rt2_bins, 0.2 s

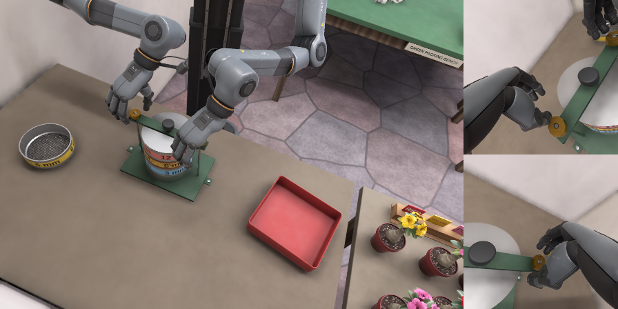R 447 -219 1003, -1 -1 -100, 68 -74 0, 50, tips 17 14 124, 27 80 125, 6 80 125, -16 80 121. L 558 -63 1004, 0 -1 -100, -68 73 -1, 35, tips 19 -26 123, 26 -78 125, 6 -78 125, -15 -78 121. Base. Camera 1005 -60 1639, -56 13 -82, 2 99 14

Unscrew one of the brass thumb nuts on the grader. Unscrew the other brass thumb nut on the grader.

0 129 129 128 128 128 128 122 128 128 128 128 128 128 128 128 128 128 128 128 118 136 128 128 128 128 136 126 130 128 128 128 128 128 128 128 128 128 128 128 128 128
